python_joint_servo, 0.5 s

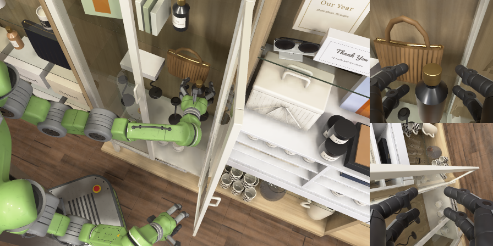R joints 35 -26 61 99 165 132 -94, 478 -317 980, 62 21 -76, -66 -39 -64, 38, tips 18 -27 147, 18 27 147, -18 27 147, -18 -27 146. L joints -31 43 43 20 69 115 -54, 712 91 1128, 51 80 -31, 84 -54 0, 69, tips 18 43 147, 18 -42 147, -18 -43 147, -18 43 147. Torso joints 668. Camera 385 -517 2237, 18 39 -90, 93 -36 3
right.servo_j([0.615, -0.461, 1.066, 1.736, 2.876, 2.299, -1.648])
right.gripper.move(0.038)
right.move_thumb(0.018, -0.027, 0.147)
right.move_index(0.018, 0.027, 0.147)
right.move_middle(-0.018, 0.027, 0.147)
right.move_ring(-0.018, -0.027, 0.146)
left.servo_j([-0.550, 0.750, 0.755, 0.351, 1.210, 2.012, -0.944])
left.gripper.move(0.069)
left.move_thumb(0.018, 0.043, 0.147)
left.move_index(0.018, -0.042, 0.147)
left.move_middle(-0.018, -0.043, 0.147)
left.move_ring(-0.018, 0.043, 0.147)
torso.move(0.668)

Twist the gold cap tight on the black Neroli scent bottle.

right.servo_j([0.615, -0.461, 1.066, 1.736, 2.877, 2.298, -1.647])
right.move_index(0.018, 0.026, 0.147)
right.move_middle(-0.018, 0.028, 0.147)
right.move_ring(-0.018, -0.028, 0.146)
left.servo_j([-0.571, 0.677, 0.703, 0.381, 1.176, 1.956, -0.823])
left.move_index(0.018, -0.043, 0.147)
